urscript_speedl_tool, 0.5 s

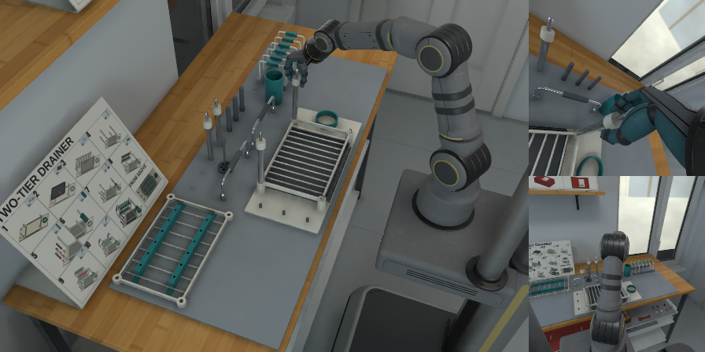R 89 944 1220, 2 100 -1, -59 2 80, 31, tips 13 17 105, 20 61 105, 5 61 105. Base. Camera 1141, 0 74 67, 100 0 0

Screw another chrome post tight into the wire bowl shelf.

speedl(in_tool([0.000, 0.001, -0.001, 0.00, 0.00, -1.78]), a=5)
rq_move(156)
set_thumb([0.000, 0.000, 0.000])
set_index([0.000, 0.000, 0.000])
set_middle([0.000, 0.000, 0.000])
set_base([0.000, 0.000, 0.000])
